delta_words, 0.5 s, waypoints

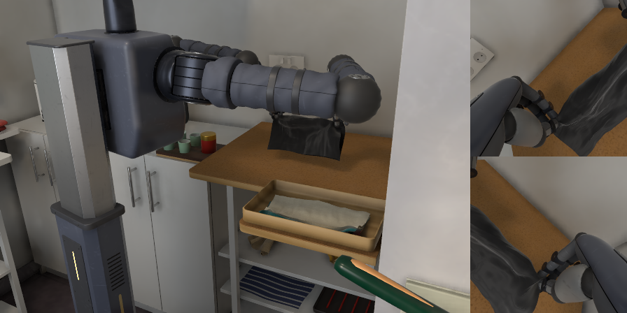R 291 408 1266, 3 99 11, 32 -11 94, 0, tips 14 40 125, 22 53 126, 4 53 126, -12 47 122, -28 49 109. L 121 410 1363, 8 99 9, -67 12 -73, 0, tips 16 -44 123, 21 -57 125, 4 -54 125, -13 -51 121, -28 -53 109. Base. Camera 1421, -1 37 93, 100 3 0

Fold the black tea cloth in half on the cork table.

R left 6 away 34 ccw 3t503519493i499488495m500493496r500500500l500500500 L left 10 away 26 ccw 3t501488495i500508497m500504499r500499501l500500501 B493500469
